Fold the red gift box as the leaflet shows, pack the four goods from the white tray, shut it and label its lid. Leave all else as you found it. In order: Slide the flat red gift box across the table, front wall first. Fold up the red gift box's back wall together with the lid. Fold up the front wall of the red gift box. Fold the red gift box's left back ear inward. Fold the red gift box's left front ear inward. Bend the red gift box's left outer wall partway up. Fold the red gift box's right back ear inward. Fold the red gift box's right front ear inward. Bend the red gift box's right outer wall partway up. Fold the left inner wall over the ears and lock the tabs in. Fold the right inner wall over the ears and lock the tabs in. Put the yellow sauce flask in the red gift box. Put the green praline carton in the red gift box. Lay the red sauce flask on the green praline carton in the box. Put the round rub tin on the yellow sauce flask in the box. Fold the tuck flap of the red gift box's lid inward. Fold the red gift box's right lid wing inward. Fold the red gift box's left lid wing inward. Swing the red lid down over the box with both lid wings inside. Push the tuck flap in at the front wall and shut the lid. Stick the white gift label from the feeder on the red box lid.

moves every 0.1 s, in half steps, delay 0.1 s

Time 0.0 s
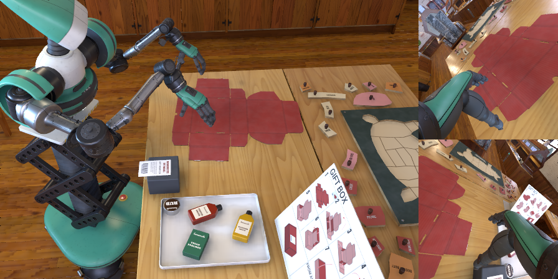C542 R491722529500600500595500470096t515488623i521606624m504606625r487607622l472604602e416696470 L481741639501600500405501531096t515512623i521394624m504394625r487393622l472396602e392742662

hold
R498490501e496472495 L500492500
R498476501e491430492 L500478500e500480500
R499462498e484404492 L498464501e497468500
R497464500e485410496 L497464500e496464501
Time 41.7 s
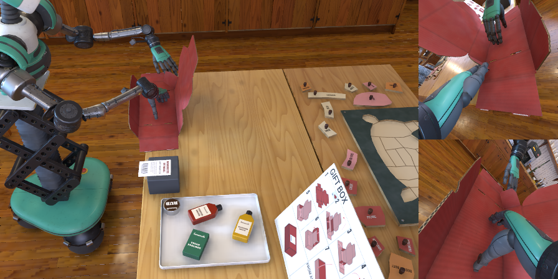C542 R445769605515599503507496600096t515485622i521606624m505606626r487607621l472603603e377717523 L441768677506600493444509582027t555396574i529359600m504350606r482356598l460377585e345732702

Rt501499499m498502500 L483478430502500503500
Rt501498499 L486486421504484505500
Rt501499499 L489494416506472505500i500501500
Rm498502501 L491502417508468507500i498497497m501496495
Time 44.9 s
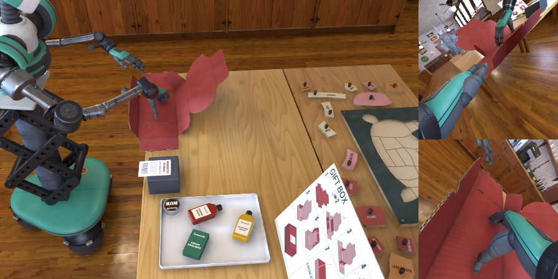C542 R445769605515599503507495600096t515483620i521606624m504607625r487607621l472603603e377717523 L396772681521595476413529539029t555396574i527357597m504346602r482356598l460377585e284738697

L421536444519476496500e397482392
L432528436519480498500e419478395
Rm500497501 L464510422514490509500e465494434
L498494414509498518500e512518476
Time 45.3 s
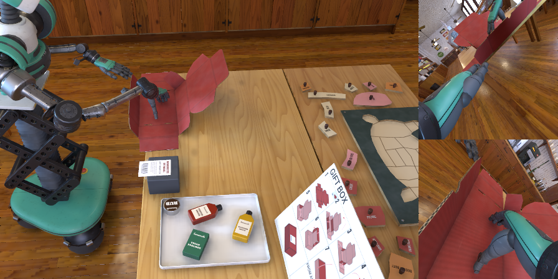C542 R445769605515599504507495600096t514484620i521606624m503607626r487607621l472603603e377717523 L380778667524597492408525529029t555396574i527357597m504347602r482356598l460377586e263735675

L537484440505500516500e552540513
L564480475502502509500
Rm500497501 L575472497496510511500
Rt501500501 L574462505492518519500
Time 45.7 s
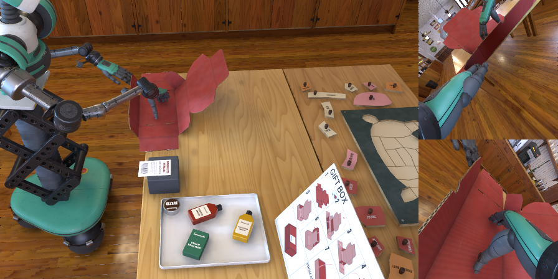C542 R445769605515599503507495600096t514484620i521606624m504607625r487607621l472603603e377717523 L388775658516599494406517530029t555396574i527357597m504347602r482356598l460377586e273742677

L565464514496534518500m500499499
L556472521501550512500
Rt501501500m500497501 L554478525504558509500e613488571
L555480524505560506500e615484554
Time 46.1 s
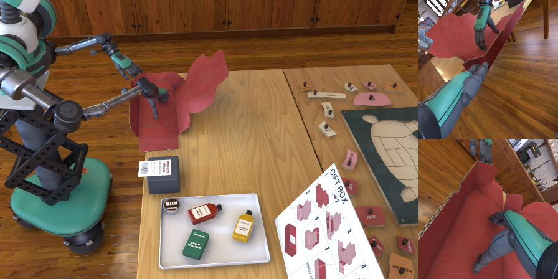C542 R445769605515599503507496600096t514483620i521606624m504606625r487607621l472603603e377717523 L401768662501600492420506560029t555396574i527357597m504348604r482356598l460377586e305746695

L556484518505560504500m500498497e607478540
L556490511507558500500e599476526
L557492503506558498500e600474510
L558492491508556501500
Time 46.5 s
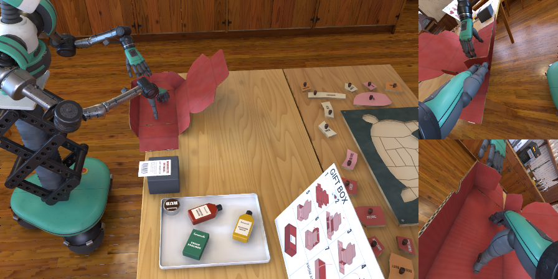C542 R445769605515599503507496600096t515483620i521606624m504607625r487607621l472603603e377717523 L411765665497600497448501585029t555396574i527357597m504347602r482356598l460377585e322742700

L554490469513548510500
L542490449516538521500m501499498
L513494438512526529500m501500500
L490498440508514531500i501499499m500501501
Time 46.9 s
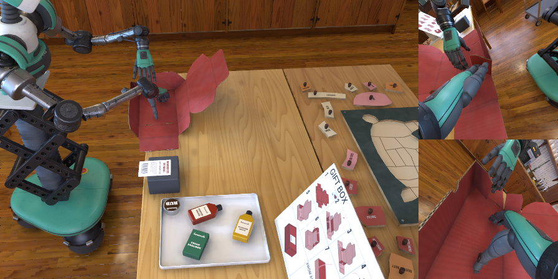C542 R445769605515599503507496600096t515483620i521606624m504607625r487607621l472603603e377717523 L420764658487599508478490597029t555396574i526358598m504346601r482356598l460377586e345736697

Rm500496501 L484502462503504520500e524494485
L492502493499498506500e500496507
L500498533494482485500i501500501e461500541
L498494564488468471500i501500501
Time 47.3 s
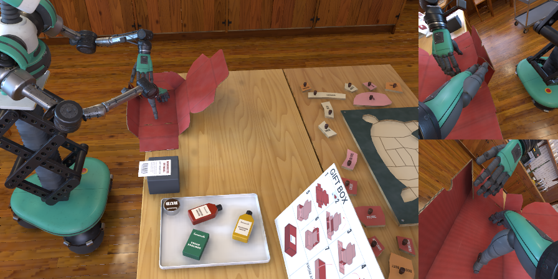C542 R445769605515599503507496600096t515483620i521606624m504607625r487607621l472603603e377717523 L417764652476597509482486597030t555396574i526356596m504347602r482356598l460377585e351734693

L480494577489456466500i501500501
Rm500496502 L463498570493448468500
L449506553494442475500
L443514537491436482500i499500499e351518504
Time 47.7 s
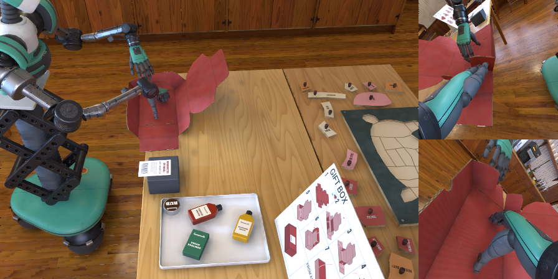C542 R445769605515599503507496600096t515483620i521606624m504606625r487607621l472603603e377717523 L413763667499600499449500586029t555396574i527357598m504347602r482356598l460377585e330736706

L445518526489432486500e355522473
Rm501496502 L447518522489434486500i499500500e363522453
L441522521497446490500i500501500e375510446
L432528523505458494500e385498446
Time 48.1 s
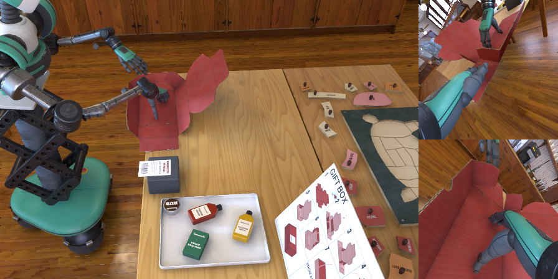C542 R445769605515599503507495600096t515483620i521606624m504607625r487607621l472603603e377717523 L402766672512599493416514553028t555396574i526359600m504347602r482356598l460377585e300740702

L426530525513468498500e392486446
L426534525516474501500i501495494
Rm500496501 L452522516511486502500
L484510505506496501500
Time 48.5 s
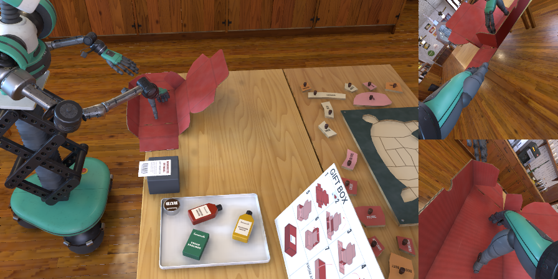C542 R445769605515599504507495600096t515484620i521606624m504607626r487607621l472603603e377717523 L387772677515599504407513534028t555396574i526360601m504347602r482356598l460377586e277738691

Li500501500
Li500501500
Li500501500
Li500495494
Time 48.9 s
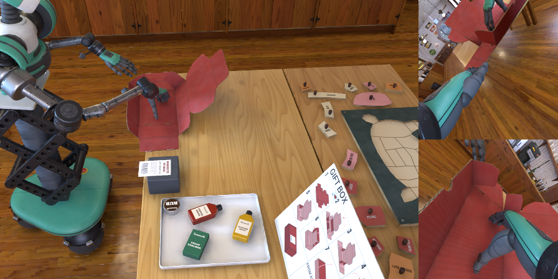C542 R445769605515599503507495600096t515483620i521606624m504606625r487607621l472603603e377717523 L386772678515599506407512534027t555396574i526362604m504347602r482356598l460377586e274737689

hold
L504502499
Li501496495
hold
hold
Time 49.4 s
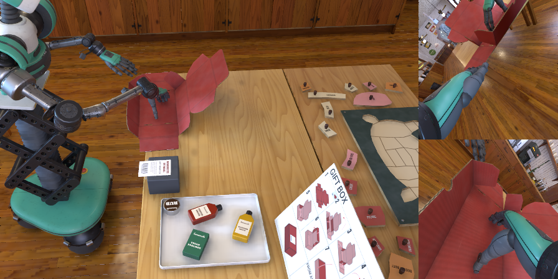C542 R445769605515599503507495600096t515483620i521606624m504607625r487607621l472603603e377717523 L386773677515599506407512534028t555396574i526360601m504347602r482356598l460377585e274737689

L496540491490492490500
L494578482483484480500i500501500
L501586482482482479500i500497496
Rm501496501 L519566486487486482500
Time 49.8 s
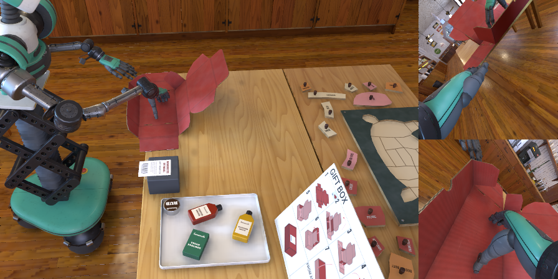C542 R445769605515599503507495600096t515483620i521606624m504606625r487607621l472603603e377717523 L386780676521598500406520528028t555396574i526360601m504347602r482356598l460377585e270737683

L542540496493492490500
Rm501495501 L555512504
L546478505
L527452502i500501500
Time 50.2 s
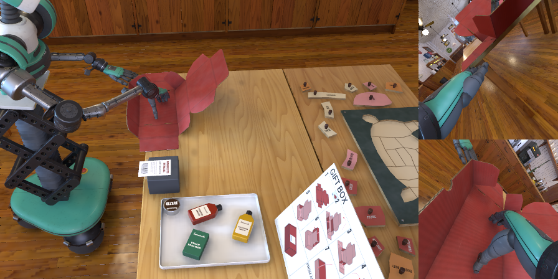C542 R445769605515599503507496600096t515483620i521606624m504606625r487607621l472603603e377717523 L393789674529595496407530520028t555396574i526359600m504347602r482356598l460377585e274741679

L513430500498502501500i500497496m500501501
L509420498496502505500m500499500e518506511
L508414491497504510500e528510514
L511414484498506511500i501497496e541512525
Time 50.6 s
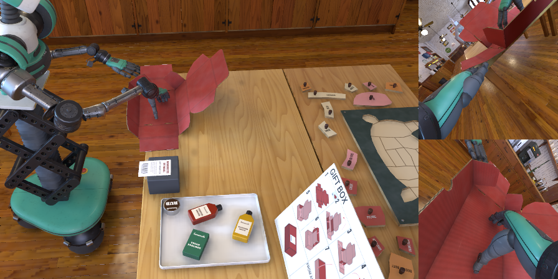C542 R445769605515599503507496600096t515483620i521606624m504607625r487607621l472603603e377717524 L397774674527596494406527521028t555396574i526360601m504347603r482356598l460377585e280744682

Rm501495502 L515416484498518511500i501496495m500499499e558506551
L518420487497530512500i501495494m500499498e577500573
L523428490498540514500i501495493
L527436490500546513500i501495493m500499498
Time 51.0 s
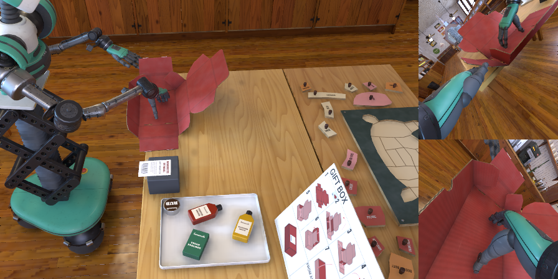C542 R445769605515599503508496600096t515483620i521606624m504607625r487607621l472603603e377717523 L399759671518598491408520532028t555396574i526360601m504346602r482356598l460377585e290744691

Rt500501501 L531446482500546513500i502496493m500499498
L532454473498544514500i502496493m500498497
Rt500501500 L533464463498540514500i502496493
L531474454498534511500i502497493m500497497
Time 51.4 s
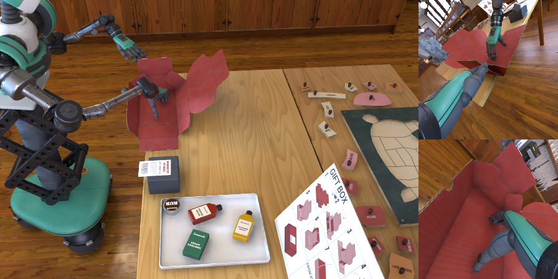C542 R445769605515599503508496600096t515483620i521606624m504607625r487607621l472603603e377717523 L404747667504599487421511560028t555396574i526358599m504349605r482356598l460377585e312740705

L527486450497528510500
L523496450497522510500i501498495
L513500468496512505500i501498495m500498498
L505500496498504501500m500499499
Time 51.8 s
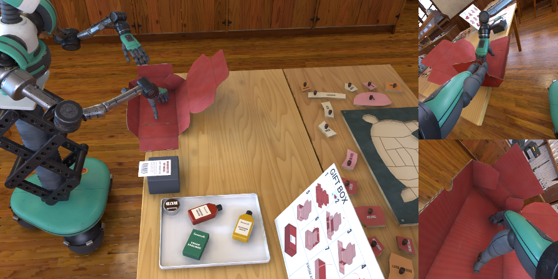C542 R445769605515599503508495600096t515484620i521606624m504607625r487607621l472603603e377717523 L409744657493599486435506576030t555396574i527356593m504346602r482356598l460377585e328737706

L497494542500500503500i501499498
L492488583504498505500i501499500m500499499e484484522
L492486603504496505500i500500501
L495490604504496505500i500500502
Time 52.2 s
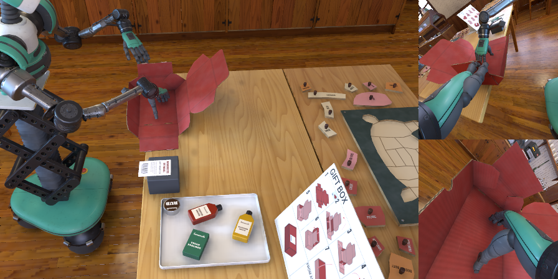C542 R445769605515599503508495600096t515484620i521606624m504607625r487607621l472603603e377717523 L408742667491599487436504576032t555396574i528354591m504345601r482356598l460377585e327734709

L495494601506496505500
Rm502495501 L497498592506496505500i499502504
L499500558504496502500
L501502522i499502504
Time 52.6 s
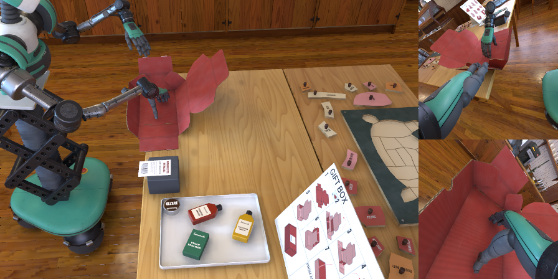C542 R445769605515599503508495600096t515484620i521606624m504607625r487607621l472603603e377717523 L407741687488599489433500574031t555396574i527355594m504345600r482356598l460377585e324730714

Li500501502
L503500498501500502500
L502500499
Rm501494502 Lm500501500
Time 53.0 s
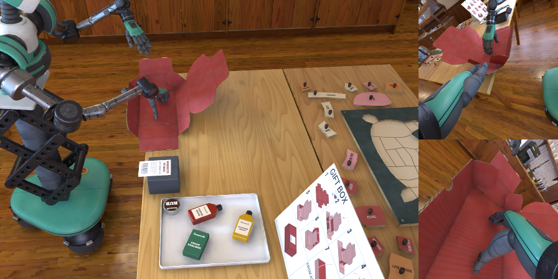C542 R445769605515599503508495600096t515484620i521606624m504607625r487607621l472603603e377717523 L407741688488599490433499574030t555396574i527357597m504345600r482356598l460377585e324730714

Lt510507504i499504505m500502501
Lt523532520i497514514m500512511r501505506l501501501
Lt514561538i496524520m500527518r503516514l504505506
Lt479584544i496530520m500539517r504523517l508511512
